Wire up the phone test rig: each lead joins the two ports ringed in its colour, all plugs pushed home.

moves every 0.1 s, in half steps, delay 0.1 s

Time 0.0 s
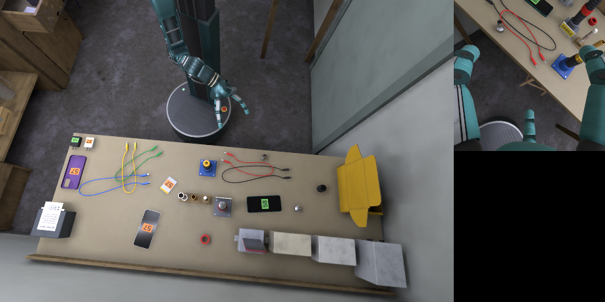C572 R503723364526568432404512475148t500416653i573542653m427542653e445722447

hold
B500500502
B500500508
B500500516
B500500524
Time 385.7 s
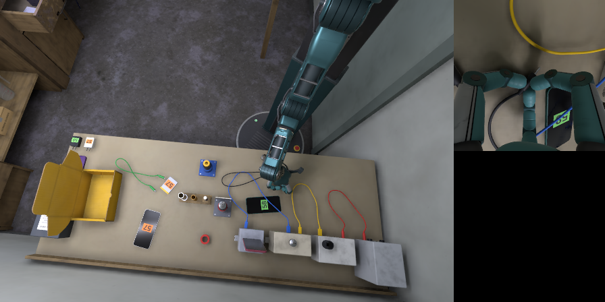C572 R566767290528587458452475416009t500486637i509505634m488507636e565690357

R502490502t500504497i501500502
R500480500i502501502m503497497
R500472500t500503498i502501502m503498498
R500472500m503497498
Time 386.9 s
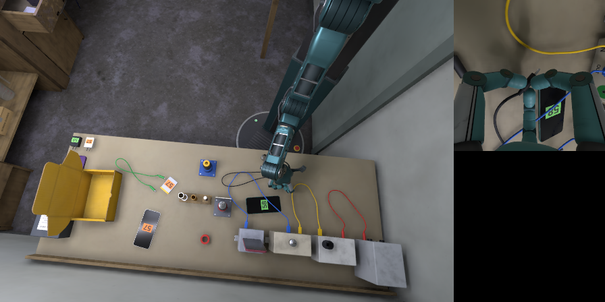C572 R566760290528587459452475416010t500487636i510506636m488507636e566691359

Rm503497497
Rm503497497
R506498500498500500500t500504497i498498499m504495496
R516494501496502498500m505495496
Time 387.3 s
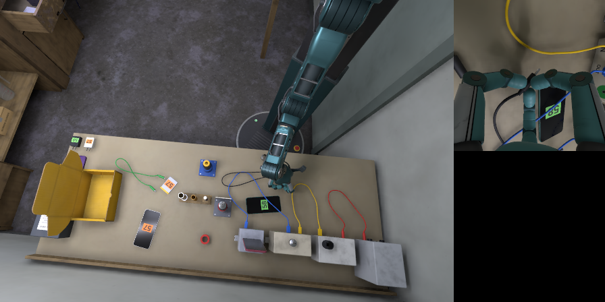C572 R566760290528587459452475416009t500487636i510506636m488507636e566691359

R534490505492504494500m505495496
R554482506488508490500i500499500m505495496
R572476506484510489500t500505497i500499500m505495496
R582474507482512487500i500499500m505495495
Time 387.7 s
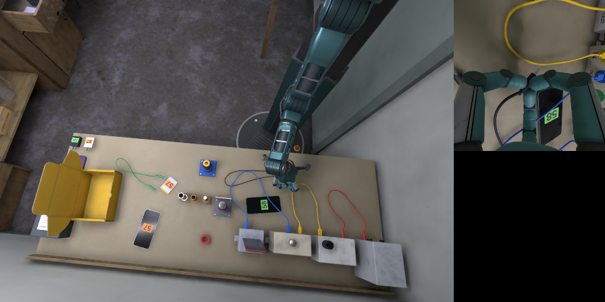C572 R573758291530583453448473419008t500487636i508505635m488507636e569693365

R584478505482512487500t500505496i499499500m506494495
R586480501482510489500t500506495i499498499m506493494
R586484497488508492500i498498498m507493493
R588488495494506496500i498498499m507493493
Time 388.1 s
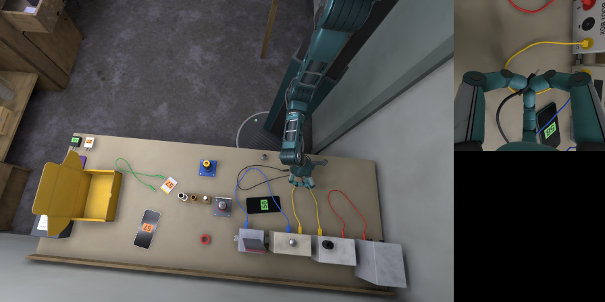C572 R592752291532574440439467428008t500487636i508505635m488507636e575696377

R588492491498506498500t500505496i500499501m506493494
R588494489500506498500t500506496m507493494
R588496485500506498500t500507495i500499501m507492493
R587496483500506498500i500499501m507492493
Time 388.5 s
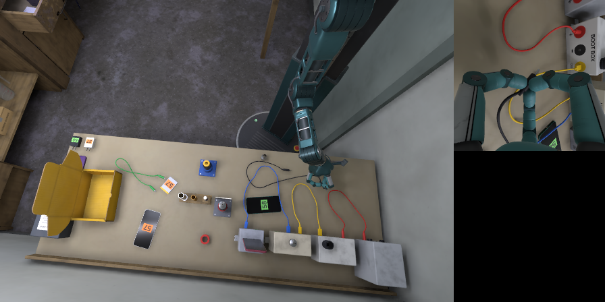C572 R611750290530572437435467432007t500487636i507504634m488507636e577696380

R579498479500510500500i501500502m507492493
R565498478500518500500i501500502m507492493
R549500476500526500500i501500502m507492493
R537498473498532500500t500506495m507492492
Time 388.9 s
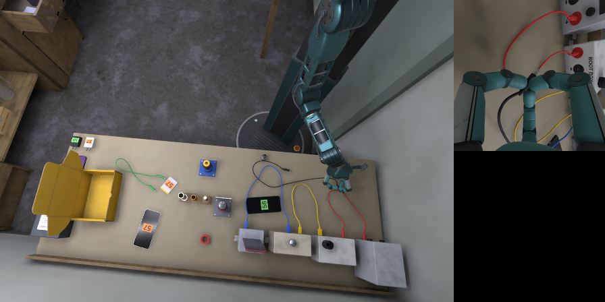C572 R627750286524572434429467438007t500487636i508504634m488507636e580695374

R529498473498532498500i500499501m507492493
R523498477500528498500i501500501m506493494
R515500483500522500500t500504496i501500501m505494495
R510500488500514500500i501500501m505494495
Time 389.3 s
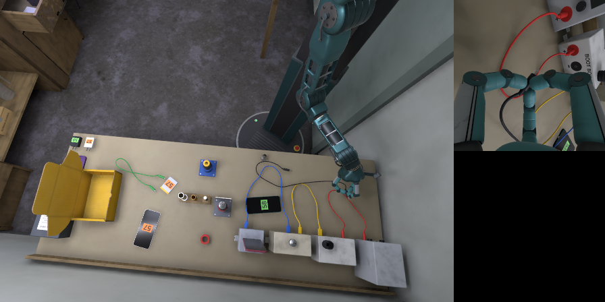C572 R634750280508571430417467456008t500487636i508505635m488507636e584694370

R506500494t500505496i501500501m505494495
R502498498500502500500m505494495
Rm505494495
Ri500499500m505494495
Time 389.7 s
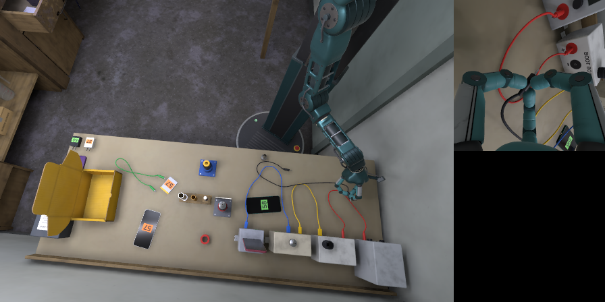C572 R635750278504571430414467462009t500487636i509505636m488507635e586694369

R500500500i500499500m505494495
Ri500499500m505494495
Ri500499500m505494495
Ri500499500m505494495e500512502
Ri500499500m505494495e498520502
Ri500499500m505494495e498526502
